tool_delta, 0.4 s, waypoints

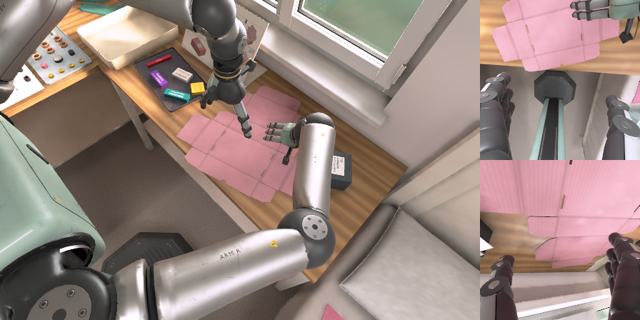R 191 782 524, -3 87 49, -95 -18 26, 126, tips 0 -75 145, 23 74 147, 0 74 147, -23 74 147. L -16 563 448, 0 100 0, 69 0 -72, 126, tips 0 76 145, 23 -74 147, 0 -74 147, -23 -74 147. Base. Camera 1696, 3 87 49, 100 -3 0

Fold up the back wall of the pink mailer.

R491510503500499500500t500500500i500500500m500500500r500500500 L500500500500500500500 B500500500
